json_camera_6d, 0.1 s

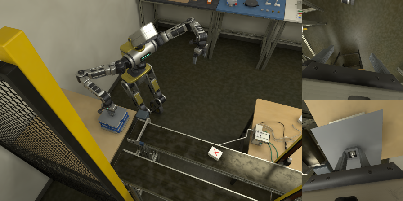R -307 102 1668, 8 59 80, -91 -28 30, 33. L 389 -338 1712, 8 60 80, 71 -60 37, 110. Base. Camera 1456, -8 -60 -80
{"right": {"position": [-0.307, 0.102, 1.668], "rotation": [-0.406, 0.755, -0.515, -0.911, -0.285, 0.300], "gripper": 0.033}, "left": {"position": [0.389, -0.338, 1.712], "rotation": [-0.699, -0.537, 0.472, 0.710, -0.596, 0.374], "gripper": 0.110}, "base": [0.000, 0.000, 0.000]}

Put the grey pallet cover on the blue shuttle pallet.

{"right": {"position": [-0.306, 0.105, 1.672], "rotation": [-0.406, 0.755, -0.515, -0.910, -0.284, 0.301], "gripper": 0.024}, "left": {"position": [0.389, -0.338, 1.712], "rotation": [-0.699, -0.537, 0.472, 0.710, -0.596, 0.374], "gripper": 0.110}, "base": [0.000, 0.000, 0.000]}
